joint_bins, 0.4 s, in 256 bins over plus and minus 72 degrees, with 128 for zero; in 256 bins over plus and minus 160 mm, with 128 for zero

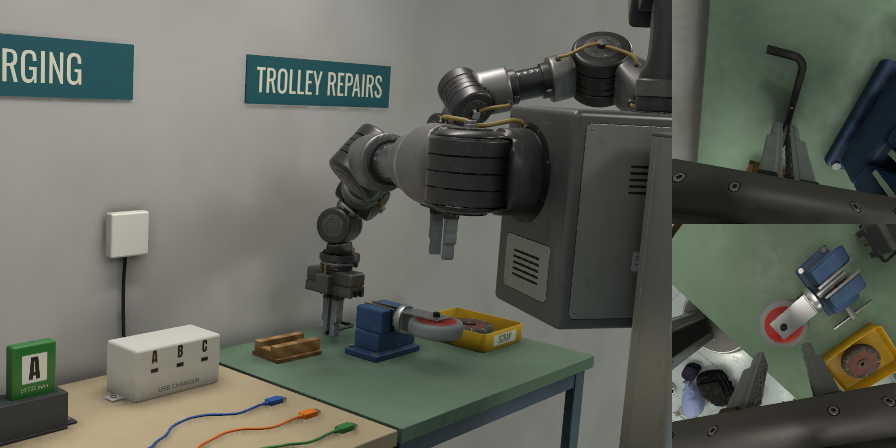R joints 117 -18 -112 74 -66 33 90, 493 105 1071, 1 1 -100, 100 7 1, 40. L joints 89 5 -133 36 -64 33 75, 677 248 877, -3 4 -100, -81 -59 0, 6. Torso joints 768. Base. Camera -1016 755 1352, 95 -28 -15, -28 -96 6

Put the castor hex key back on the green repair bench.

128 128 128 128 128 128 128 93 127 127 125 127 130 129 130 60 126 128 128 128
